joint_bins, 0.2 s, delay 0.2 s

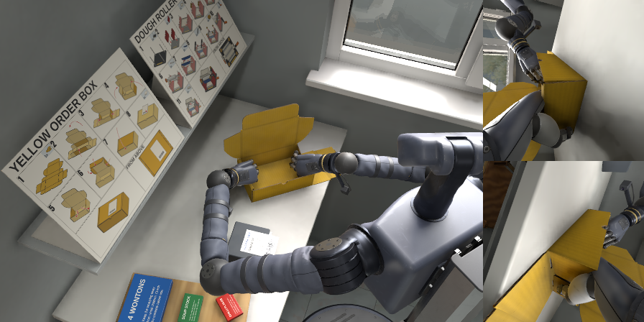R joints 35 30 -59 110 8 -57 -33, 565 -64 24, 80 -28 -53, 21 96 -19, 0, tips 13 39 124, 20 52 126, 5 50 123, -13 46 121, -27 49 109. L joints 44 41 -50 86 94 -49 -106, 611 142 26, 67 -22 -71, 33 94 1, 16, tips 15 -31 124, 21 -63 125, 4 -62 125, -13 -63 122, -28 -65 109. Torso joints 695. Base. Camera -261 660 1286, 56 -33 -76, -51 -86 0

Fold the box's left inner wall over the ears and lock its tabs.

127 129 128 128 128 129 128 0 128 128 128 128 128 128 128 128 128 128 128 128 128 128 128 138 131 117 140 101 126 152 29 128 124 128 128 132 128 128 130 128 128 132 128 128 132 128 128 128 128 128
